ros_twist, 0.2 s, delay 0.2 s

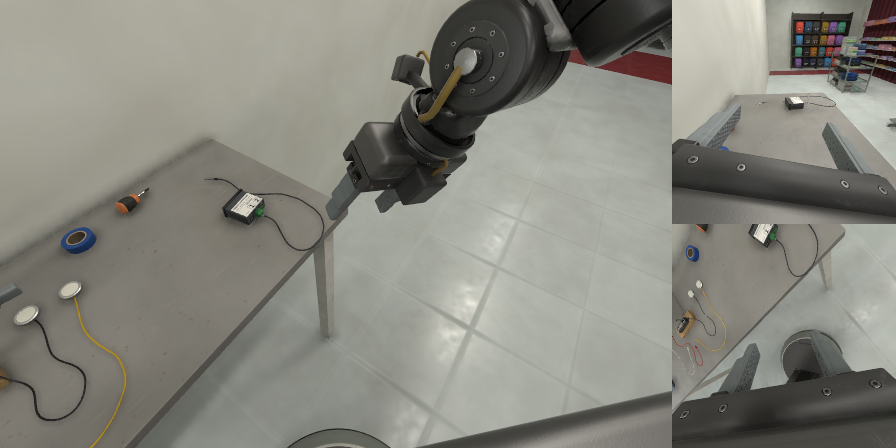R 387 -90 1098, 24 37 -90, 28 -91 -30, 66. L 464 447 986, 66 -75 -9, -75 -63 -23, 105. Camera 126 -13 1378, 64 -11 -76, -17 -98 0

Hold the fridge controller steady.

right_twist: {linear: {x: 0.042, y: 0.023, z: -0.022}, angular: {x: -0.01, y: -0.06, z: 0.06}}
right_gripper: {position: 0.040}
left_twist: {linear: {x: 0.161, y: -0.107, z: -0.031}, angular: {x: -0.10, y: 0.37, z: 0.63}}
left_gripper: {position: 0.105}
